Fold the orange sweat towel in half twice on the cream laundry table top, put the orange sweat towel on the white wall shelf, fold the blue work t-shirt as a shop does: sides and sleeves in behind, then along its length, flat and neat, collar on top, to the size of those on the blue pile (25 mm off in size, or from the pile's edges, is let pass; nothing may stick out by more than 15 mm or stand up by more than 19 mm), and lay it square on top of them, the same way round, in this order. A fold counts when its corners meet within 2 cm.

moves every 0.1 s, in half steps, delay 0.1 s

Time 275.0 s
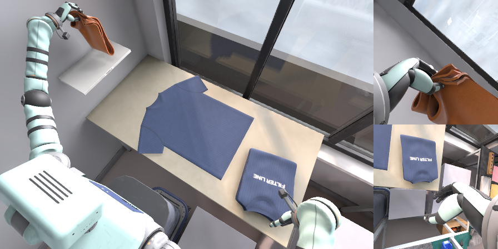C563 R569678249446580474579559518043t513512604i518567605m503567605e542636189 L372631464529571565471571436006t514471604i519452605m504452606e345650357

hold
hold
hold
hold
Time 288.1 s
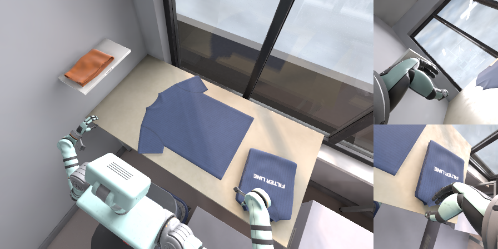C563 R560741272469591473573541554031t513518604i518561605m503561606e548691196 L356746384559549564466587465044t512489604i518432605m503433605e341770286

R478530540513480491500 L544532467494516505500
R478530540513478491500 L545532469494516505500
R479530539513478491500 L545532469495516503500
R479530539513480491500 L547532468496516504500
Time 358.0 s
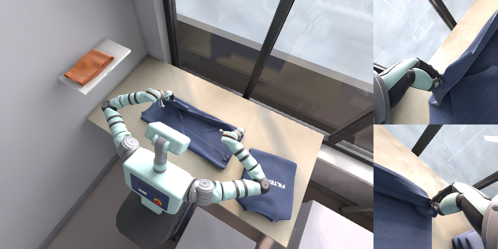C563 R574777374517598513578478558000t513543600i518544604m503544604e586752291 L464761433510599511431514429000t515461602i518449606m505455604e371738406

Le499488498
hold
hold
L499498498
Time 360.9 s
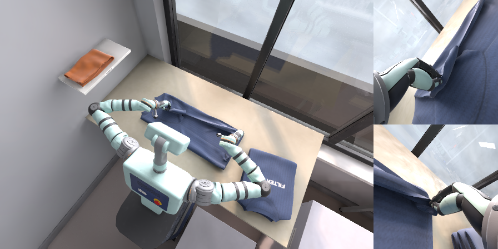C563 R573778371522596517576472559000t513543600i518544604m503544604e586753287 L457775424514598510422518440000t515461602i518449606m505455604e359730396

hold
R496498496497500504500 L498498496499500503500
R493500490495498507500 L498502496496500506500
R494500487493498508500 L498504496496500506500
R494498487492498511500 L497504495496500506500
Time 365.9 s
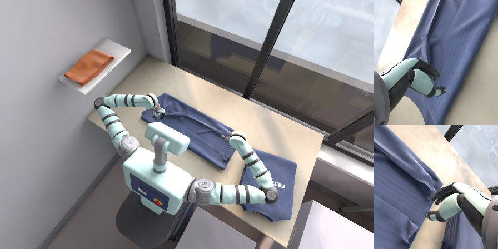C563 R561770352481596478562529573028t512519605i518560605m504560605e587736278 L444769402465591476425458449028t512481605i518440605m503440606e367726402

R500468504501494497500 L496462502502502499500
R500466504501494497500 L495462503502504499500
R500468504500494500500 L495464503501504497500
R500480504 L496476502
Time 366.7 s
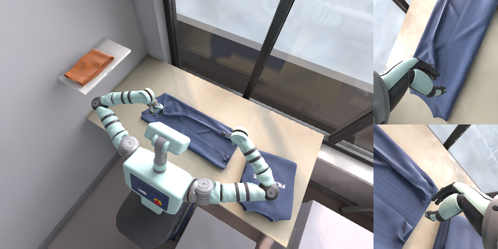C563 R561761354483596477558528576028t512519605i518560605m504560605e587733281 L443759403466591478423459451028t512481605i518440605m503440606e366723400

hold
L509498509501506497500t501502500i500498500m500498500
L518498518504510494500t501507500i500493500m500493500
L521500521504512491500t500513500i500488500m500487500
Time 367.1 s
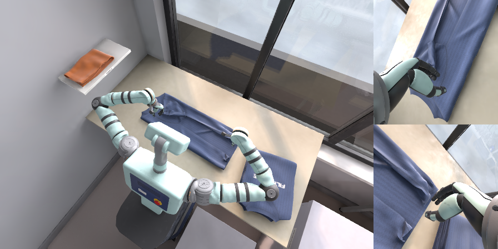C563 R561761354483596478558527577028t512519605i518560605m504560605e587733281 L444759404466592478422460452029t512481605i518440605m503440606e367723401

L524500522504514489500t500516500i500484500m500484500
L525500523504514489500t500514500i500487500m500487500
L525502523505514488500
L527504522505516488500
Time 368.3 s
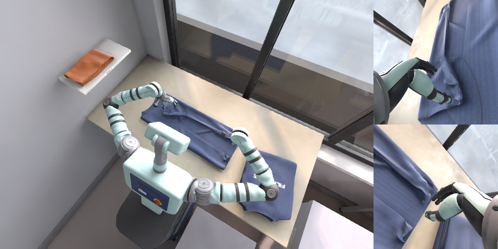C563 R561761354483596478558528577028t512519605i518560605m504560605e587733281 L462765422486599497403485482068t513501605i518421606m503421606e376737408

L528516524503518487500
L527520522502518490500
L525522519502516490500
L518526513502514490500
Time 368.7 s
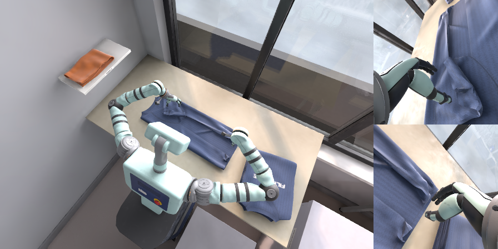C563 R561761354483596478558528577028t512519605i518560605m504560605e587733281 L469769427494600499400494495068t513501605i518421606m503421606e381744411

L508530507503512492500
L502534499502506495500
L498534496
L496520497500500500500
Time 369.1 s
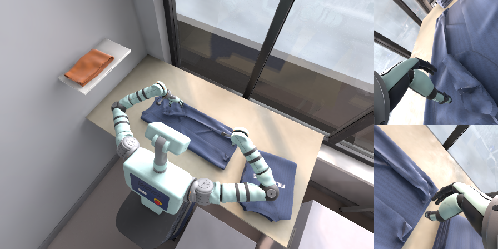C563 R561761354483596478558528577028t512519605i518560605m504560605e587733281 L472776429500600500400500504068t513501605i518421606m503421606e382751410

L498504496
hold
hold
hold
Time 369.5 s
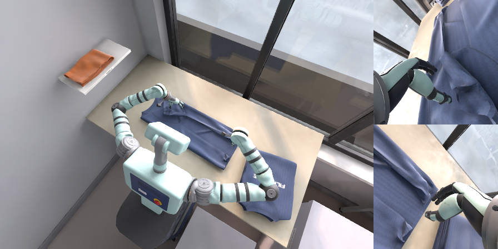C563 R562761354483596478558528577028t512519605i518560605m504560605e587733281 L472779429500600500400500504068t513501605i518421606m503421606e381753410

Le499482503
Le495458503
Le495448503
Le496448502
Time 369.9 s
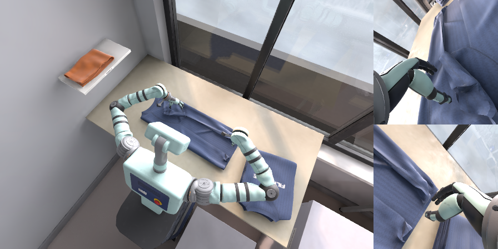C563 R561761354483596478558528577028t512519605i518560605m504560605e587733281 L472779429500600500400500504068t513501605i518421606m503421606e380748410

Le500450500
Le502456499
hold
L497498499
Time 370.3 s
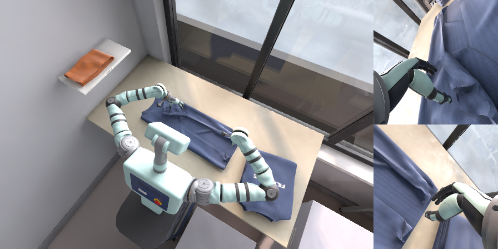C563 R562761354483596478558528577028t512519605i518560605m504560605e587733281 L472779429500600500400500504068t513501605i518421606m503421606e379736410

hold
hold
hold
L497496490
L495496485
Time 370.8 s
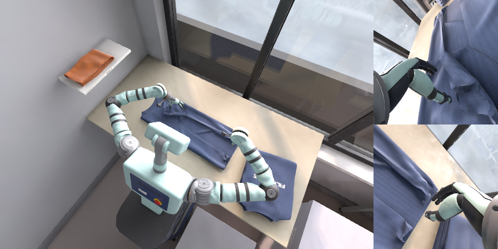C563 R561761354483596478558528577028t512519605i518560605m504560605e587733281 L471779429500600500400500504068t513501605i518421606m503421606e379736410

L494498483
L494498483
L494496483
L494496483
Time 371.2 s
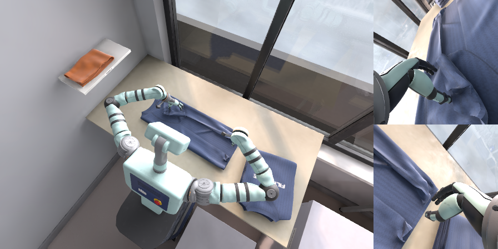C563 R561761354483596478558528577028t512519605i518560605m504560605e587733281 L470779426500600500400500504068t513501605i518421606m503421606e377735409

L494498483
L494498483
L494498483
L494498483
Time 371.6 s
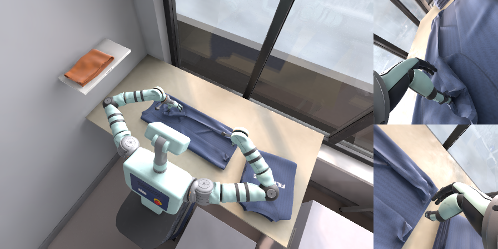C563 R561761354483596478558528577028t512519605i518560605m504560605e587733281 L469779422500600500400500504068t513501605i518421606m503421606e375734408

L496496482
L496496482
L494498483
L494498483
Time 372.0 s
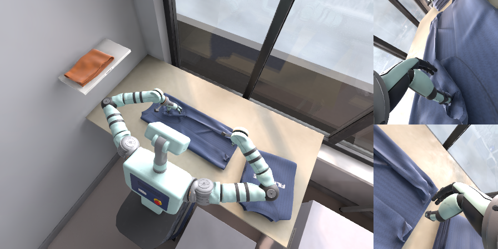C563 R561761354483596478558528577028t512519605i518560605m504560605e587733281 L468779419500600500400500504068t513501605i518421606m503421606e374734407

L494496483
L495496485
L495498489
L497498495
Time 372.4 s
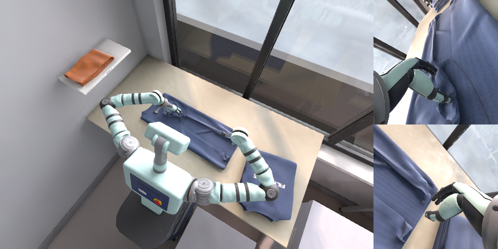C563 R561761354483596478558528577028t512519605i518560605m504560605e587733281 L467779416500600500400500504068t513501605i518421606m503421606e372733406

hold
hold
L500486500499500498500t500498500i500502500m500502500
L500476500t500493501i500504501
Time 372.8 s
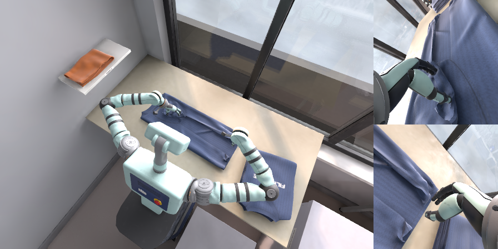C563 R561761354483596478558528577028t512519605i518560605m504560605e587733281 L467779415500600500400500504068t513501605i518421606m503421606e372733406

L501476502501500497500t501476499i500515500m500508499
L502478504t502462494i499524498m500513498
L504484504499500498500t500506499i500495499m500499500
L508488507t499511500i500495499m500502500
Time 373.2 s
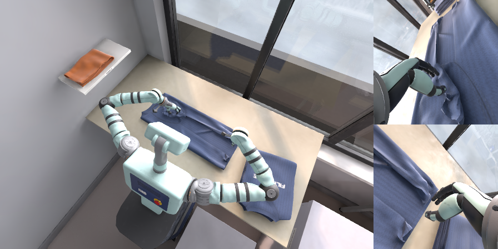C563 R561761354483596478558528577028t512519605i518560605m504560605e587733281 L468775416502600500400502504026t514474603i517439605m503431604e372732406

L512490514t499520501i501488500m500495501
L515492517t500511500i500494500m500496500
L519494520t500508500i500494500e525506514
L520494521e527502513
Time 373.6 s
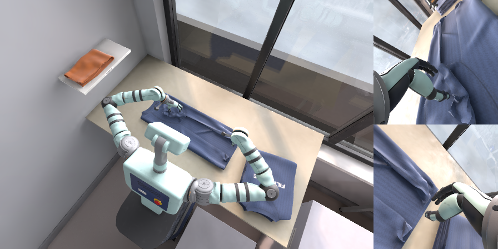C563 R561761354483596478558528577028t512519605i518560605m504560605e587733281 L471773420502600499400502504058t513495605i518425606m503425605e375732407

L517494521
L516496519
L515504517
L516508514
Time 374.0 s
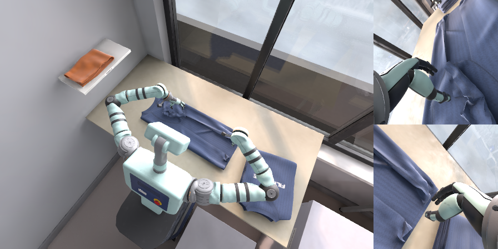C563 R561761354483596478558527577028t512519605i518560605m504560605e587733281 L475773425502600499400502504062t513498605i518423605m503424605e380733410

L513514512
L508516507
L502516504
L500518500
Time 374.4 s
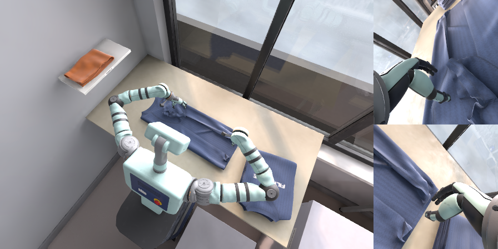C563 R562761354483596478558528577028t512519605i518560605m504560605e587733281 L478777427502600499400502504062t513498605i518423605m503424605e383735411

L499518498
L498516496
L498508496
hold
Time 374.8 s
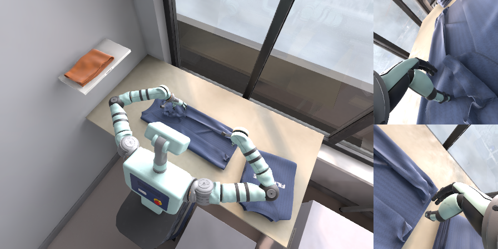C563 R562761354483596478558528577028t512519605i518560605m504560605e587733281 L478781427502600499400502504062t513498605i518423605m503424605e383738411

hold
L496496493
L495498485
L494498483501500502500
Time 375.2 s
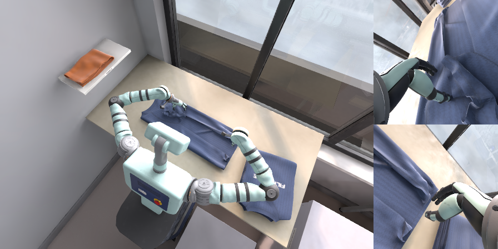C563 R562761354483596478558528577028t512519605i518560605m504560605e587733281 L477781426502600500400502504062t513498605i518423605m503424605e382738411

L494496483
L495496485
L495496485501500502500
L495496485
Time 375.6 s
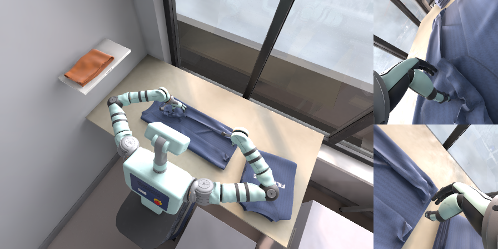C563 R562761354483596478558528577028t512519605i518560605m504560605e587733281 L476781423501600500400501504062t513498605i518423605m503424605e381737411

L496496482
L496496482
L495496485499502503500
L495496485
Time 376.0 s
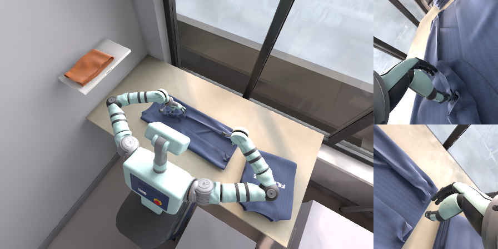C563 R561761354483596478558528577028t512519605i518560605m504560605e587733281 L475781420500600500400500504062t513498605i518423605m503424605e380736410

L495496485500500500500
L495496485
L494496483
L494496483
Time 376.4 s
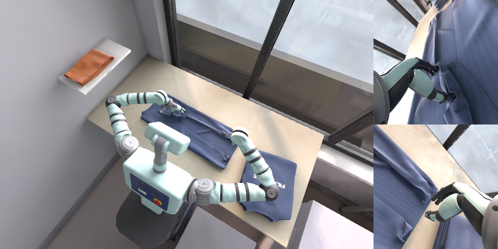C563 R561761354483596478558528577028t512519605i518560605m504560605e587733281 L474781417499600500400499504062t513498605i518423605m503424605e379735410

L495496485
L496496484
L496494484
hold
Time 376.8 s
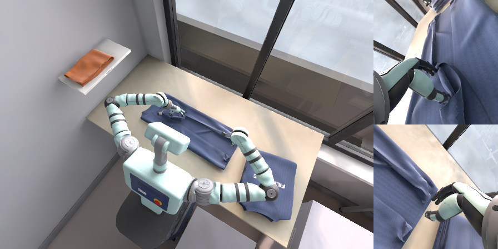C563 R562761354483596478558528577028t512519605i518560605m504560605e587733281 L473781413499600500400499504062t513498605i518423605m503424605e378735409

hold
L497498499
hold
hold
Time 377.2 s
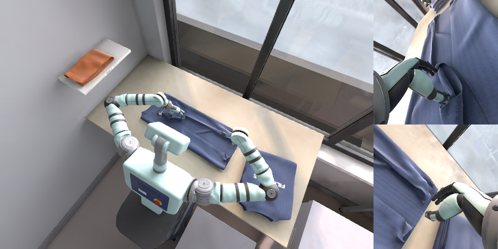C563 R562761354483596478558528577028t512519605i518560605m504560605e587733281 L473780413499600500400499504062t513498605i518423605m503424605e377734409

hold
L493498490t500506500i500494500m500494500
L487498482
L483496479
L481496480
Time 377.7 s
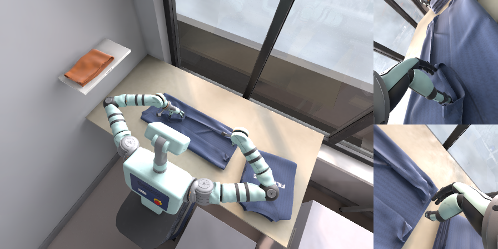C563 R562761354483596478558528577028t512519605i518560605m504560605e587733281 L471781410499600500400499504073t513503605i518418605m503419605e375733408

L481498480
L482498482
L480496483
L480494483
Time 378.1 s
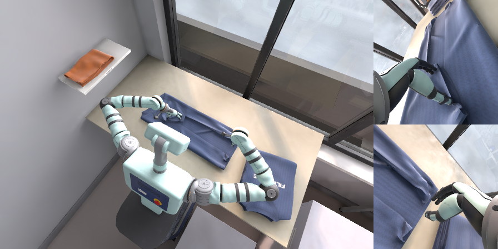C563 R561761354483596478558528577028t512519605i518560605m504560605e587733281 L468780407499600501400499504074t513504605i518417605m503418605e372732406

L480492483499500503500
L481490485499500507500
L484486486499500507500
L485484487499500507500
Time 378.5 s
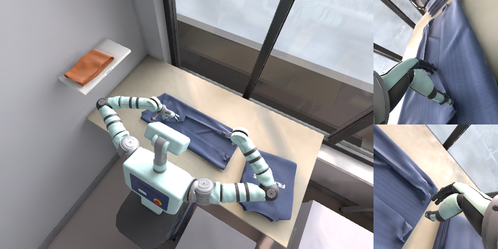C563 R561761354483596478558528577028t512519605i518560605m504560605e587733281 L464779404497600500400497504074t513504605i518417605m503418605e369730403

L489482492501498506500
L494482496501498506500
L496480500
L496478502499500503500
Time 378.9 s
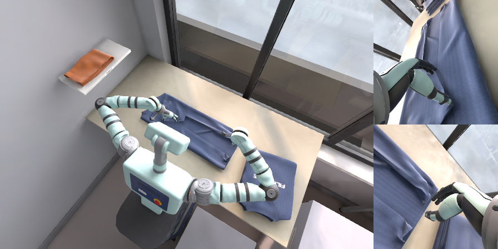C563 R561761354483596478558528577028t512519605i518560605m504560605e587733281 L461776402492600500400492503074t513504605i518417605m503418605e368728403

L496478502499498503500
L496476500502498504500
L496474500
L496472500499498503500
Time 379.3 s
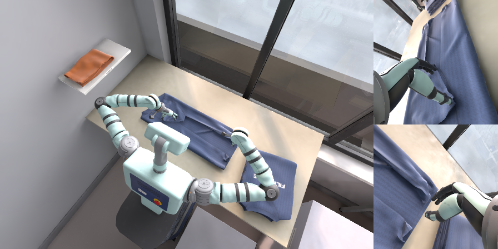C563 R561761354483596478558528577028t512519605i518560605m504560605e587733281 L461772403490599500401490502074t513504605i518417605m503418605e369726403

L496470502500498504500
L498470501
L499468498499498503500
L497470499499498503500
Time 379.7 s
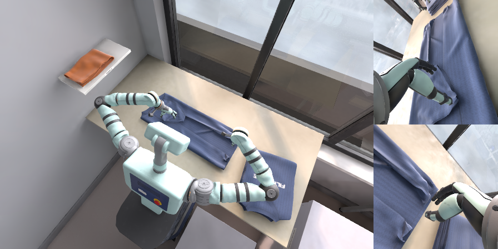C563 R562761354483596478558528577028t512519605i518560605m504560605e587733281 L460766403488599500401488501074t513504605i518417605m503418605e369724402

L497480499
hold
hold
hold
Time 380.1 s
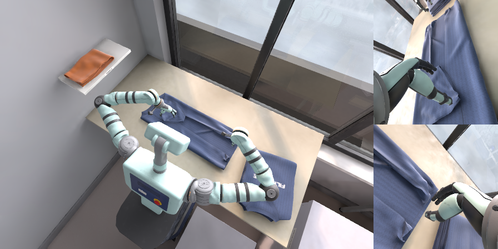C563 R561761354483596478558528577028t512519605i518560605m504560605e587733281 L460762403486599500401486500074t513504605i518417605m503418605e370722402

R498496505502492499500t500495500i500505500m500505500
R499498512504484500500t500489500i500511500m500511500
R500498513504480500500t500484500i500515500m500516500
R501498515504480498500t500484500i500516500m500516500
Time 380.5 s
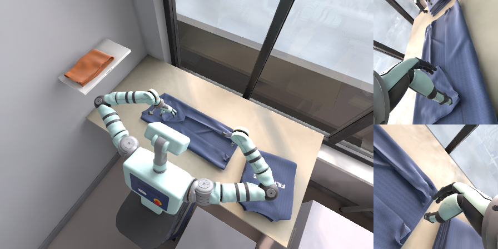C563 R562761356485597479552526582043t512512605i518568605m504567606e587735281 L460762403486599500401486500074t513504605i518417605m503418605e370722402

R501498515504478498500i500510500
R499500516506476499500
R502500517506476499500e500534518
R500500518506476499500e500536522
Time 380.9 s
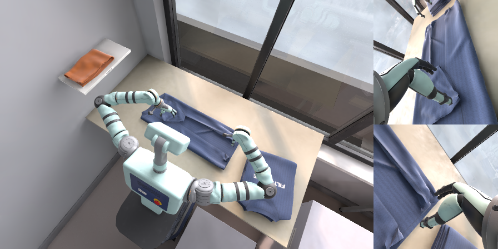C563 R562761361490597480535522591069t512498605i518580606m503580606e587741285 L460762403486599500401486500074t513504605i518417605m503418605e370723402

R500500518506474499500e499534521 Le505498502
R500500518506474499500e497534521
R499502516506474499500
R499504516505472497500
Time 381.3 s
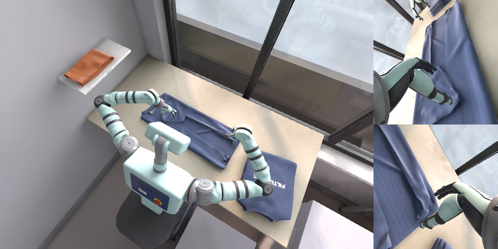C563 R562762365494598482518519597069t512498605i518580606m503580606e587746288 L460762403486599500401486500074t513504605i518417605m503418605e370722402

R500502518505472497500
R499502521506472499500
R498504519506472499500
R500506518506472499500
